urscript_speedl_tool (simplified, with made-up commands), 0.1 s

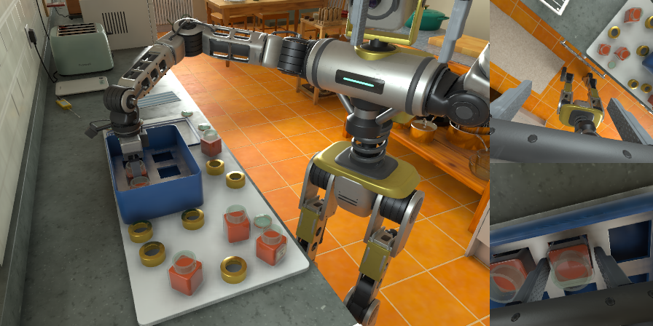R -294 550 804, 1 100 0, -38 0 92, 64. L 206 135 499, 0 100 0, -74 0 67, 110. Base. Camera 615, 0 54 84, 100 1 0

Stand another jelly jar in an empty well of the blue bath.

right: speedl(in_tool([-0.018, 0.006, -0.109, 0.00, 0.00, 0.13]), a=5)
right: rq_move(105)
left: speedl(in_tool([0.000, 0.000, 0.000, 0.00, 0.00, 0.00]), a=5)
left: rq_move(0)
set_base([0.000, 0.000, 0.00])
